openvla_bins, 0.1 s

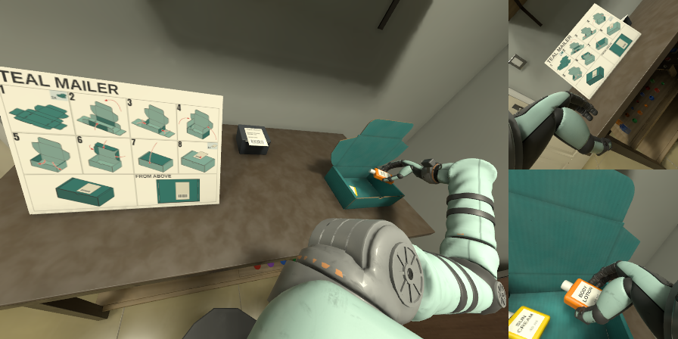R 483 19 628, -61 41 68, 38 -59 71, 41, tips 13 12 104, 18 66 105, 4 66 105. L -426 221 153, -23 57 79, 2 81 -58, 44, tips 13 -11 105, 18 -68 105, 3 -68 106. Base. Head -54 35. Camera 448, 22 -69 -69

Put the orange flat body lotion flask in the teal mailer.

127 129 130 128 128 128 84 128 128 128 128 128 128 128 128 128 128 128 128 128 128 128 140 128 128 128 128 128 128 128 128 128 128 128 128 128 128
